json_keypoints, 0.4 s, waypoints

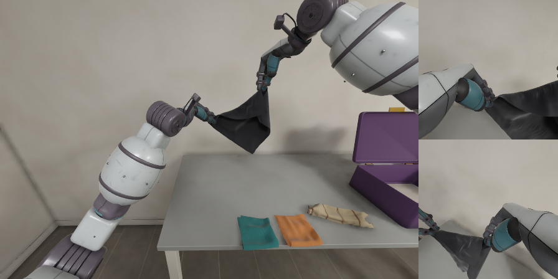R 856 -208 1340, 18 14 -97, 97 12 20, 0, tips 21 54 151, 30 66 154, 6 64 153. L 862 -10 1208, 46 -71 -52, -88 -33 -34, 0, tips 21 -49 154, 33 -63 155, 6 -61 154. Base. Head 0 24. Camera 239 0 1392, 91 0 -41, 0 -100 0
{"right": {"points": [834.2, -225.1, 1456.3, 846.6, -209.0, 1337.6, 866.0, -206.6, 1341.6], "thumb": [20.7, 54.0, 151.0], "index": [30.0, 66.4, 153.9], "middle": [6.2, 64.4, 153.4]}, "left": {"points": [806.2, 75.5, 1271.2, 852.8, -13.6, 1204.9, 870.5, -7.1, 1211.6], "thumb": [20.5, -49.5, 153.9], "index": [33.0, -63.1, 155.2], "middle": [6.2, -61.4, 154.3]}, "base": [0.0, 0.0, 0.000], "head": [0.000, 0.420]}

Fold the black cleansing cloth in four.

{"right": {"points": [831.6, -241.5, 1444.5, 844.7, -220.5, 1326.6, 864.2, -218.9, 1330.8], "thumb": [24.5, 72.5, 143.3], "index": [29.1, 52.1, 147.7], "middle": [6.6, 57.9, 150.0]}, "left": {"points": [815.1, 71.4, 1331.5, 854.4, 0.7, 1242.3, 872.7, 5.9, 1248.4], "thumb": [24.2, -78.2, 142.2], "index": [28.4, -43.7, 146.8], "middle": [6.7, -53.5, 150.4]}, "base": [0.1, 0.0, 0.000]}
